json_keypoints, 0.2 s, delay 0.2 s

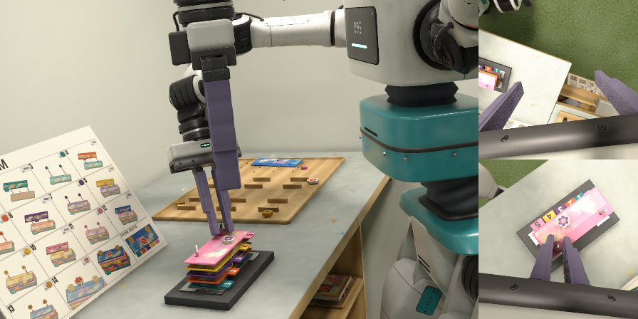R 436 33 83, -11 36 -93, 96 29 0, 16. L 426 397 290, 0 0 -100, 0 100 0, 128. Base. Camera 447 1102 462, -5 -97 -23, -99 8 -11
{"right": {"points": [449.4, -10.2, 193.9, 418.9, 27.9, 82.8, 453.7, 38.3, 82.8]}, "left": {"points": [426.4, 397.0, 410.1, 426.4, 471.1, 290.2, 426.5, 323.1, 290.1]}, "base": [0.0, 0.0, 0.000]}

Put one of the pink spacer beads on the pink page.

{"right": {"points": [449.4, -10.2, 193.9, 412.3, 25.9, 82.8, 460.5, 40.3, 82.7]}, "base": [-0.2, 0.0, 0.000]}
